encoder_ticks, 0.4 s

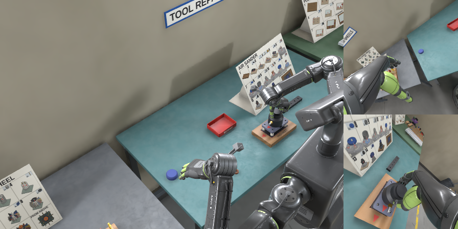R joints 106 56 -118 118 -104 108 -24, 392 -345 995, 0 -1 -100, -9 -100 1, 46, tips 16 17 124, 24 77 126, 6 78 125, -10 40 60, -21 39 54. L joints 96 87 -39 130 102 -106 44, 291 341 1248, 0 0 -100, -100 0 0, 96, tips 15 12 123, 21 -106 124, 4 -106 125, -13 -107 122, -28 -104 102. Torso joints 469. Base. Camera -199 862 2266, 55 -47 -69, -72 -69 -10
3258,2682,710,3396,864,3274,1771,46,16,17,124,24,77,126,6,78,125,-10,40,60,-21,39,54,3141,3043,1607,3529,3214,838,2547,96,15,12,123,21,-106,124,4,-106,125,-13,-107,122,-28,-104,102,469,0,0,2048

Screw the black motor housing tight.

3263,2613,676,3171,1174,3277,2135,31,17,39,120,22,65,124,5,64,122,-10,42,56,-21,40,52,3140,3047,1606,3531,3215,842,2546,96,15,12,123,21,-106,124,4,-106,125,-13,-107,122,-28,-104,102,470,0,0,2048
